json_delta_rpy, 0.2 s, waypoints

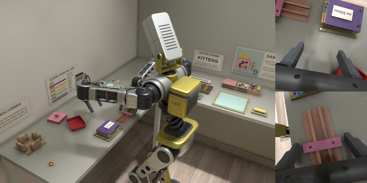R 324 -8 27, -3 57 -82, 100 6 1, 100. L 441 160 101, -50 -4 -87, -9 100 0, 76. Base. Camera -529 1112 1007, 49 -71 -50, -81 -58 3

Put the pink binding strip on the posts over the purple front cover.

{"right": {"position": {"x": 0.0, "y": 0.0, "z": 0.1}, "grip": 0.77}}
